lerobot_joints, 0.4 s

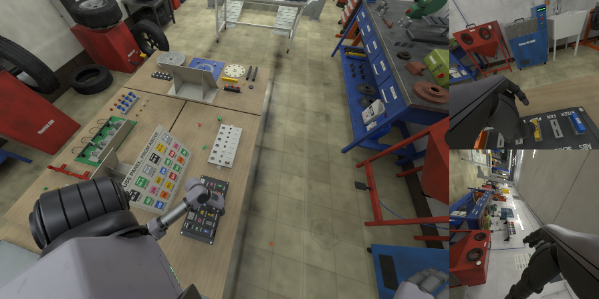R joints -11 52 135 154 46 -163, 509 -376 1270, 72 -62 -30, 67 53 52, 96, tips 15 -12 123, 26 105 124, 5 106 125, -16 106 122, -40 102 103. L joints -29 -1 119 35 -77 -39, 223 150 923, -27 -21 -94, -74 66 7, 21, tips 15 -21 124, 23 -71 125, 5 -43 74, -11 -40 66, -27 -37 59. Torso joints 667. Base. Camera 201 51 1763, 31 38 -87, 78 -63 0
{"right_j1.pos": -11.4, "right_j2.pos": 51.5, "right_j3.pos": 134.7, "right_j4.pos": 154.2, "right_j5.pos": 46.2, "right_j6.pos": -163.0, "right_grip.pos": 100, "right_thumb_x.pos": 15.0, "right_thumb_y.pos": -12.1, "right_thumb_z.pos": 123.1, "right_index_x.pos": 25.9, "right_index_y.pos": 105.4, "right_index_z.pos": 124.4, "right_middle_x.pos": 5.0, "right_middle_y.pos": 106.4, "right_middle_z.pos": 125.3, "right_ring_x.pos": -16.1, "right_ring_y.pos": 106.2, "right_ring_z.pos": 121.7, "right_little_x.pos": -39.7, "right_little_y.pos": 102.0, "right_little_z.pos": 103.2, "left_j1.pos": -29.1, "left_j2.pos": -0.8, "left_j3.pos": 119.3, "left_j4.pos": 35.0, "left_j5.pos": -77.1, "left_j6.pos": -38.9, "left_grip.pos": 22, "left_thumb_x.pos": 14.8, "left_thumb_y.pos": -21.4, "left_thumb_z.pos": 124.2, "left_index_x.pos": 22.6, "left_index_y.pos": -71.0, "left_index_z.pos": 125.3, "left_middle_x.pos": 5.0, "left_middle_y.pos": -43.2, "left_middle_z.pos": 73.7, "left_ring_x.pos": -11.3, "left_ring_y.pos": -39.8, "left_ring_z.pos": 65.8, "left_little_x.pos": -27.0, "left_little_y.pos": -37.2, "left_little_z.pos": 59.0, "t1.pos": 667.4, "forward.pos": 0.0, "left.pos": 0.0, "turn_left.pos": 0.0}

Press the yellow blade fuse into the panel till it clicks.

{"right_j1.pos": -11.5, "right_j2.pos": 51.7, "right_j3.pos": 134.7, "right_j4.pos": 154.2, "right_j5.pos": 46.2, "right_j6.pos": -162.9, "right_grip.pos": 100, "right_thumb_x.pos": 15.0, "right_thumb_y.pos": -12.0, "right_thumb_z.pos": 123.1, "right_index_x.pos": 25.9, "right_index_y.pos": 105.4, "right_index_z.pos": 124.4, "right_middle_x.pos": 5.0, "right_middle_y.pos": 106.3, "right_middle_z.pos": 125.3, "right_ring_x.pos": -16.1, "right_ring_y.pos": 106.2, "right_ring_z.pos": 121.8, "right_little_x.pos": -39.7, "right_little_y.pos": 102.0, "right_little_z.pos": 103.2, "left_j1.pos": -28.9, "left_j2.pos": -0.9, "left_j3.pos": 118.0, "left_j4.pos": 35.0, "left_j5.pos": -76.4, "left_j6.pos": -39.6, "left_grip.pos": 22, "left_thumb_x.pos": 14.6, "left_thumb_y.pos": -21.4, "left_thumb_z.pos": 124.3, "left_index_x.pos": 22.5, "left_index_y.pos": -71.5, "left_index_z.pos": 125.3, "left_middle_x.pos": 5.0, "left_middle_y.pos": -43.2, "left_middle_z.pos": 74.5, "left_ring_x.pos": -11.5, "left_ring_y.pos": -40.1, "left_ring_z.pos": 65.1, "left_little_x.pos": -27.4, "left_little_y.pos": -37.1, "left_little_z.pos": 58.4, "t1.pos": 667.4, "forward.pos": 0.0, "left.pos": 0.2, "turn_left.pos": 0.0}
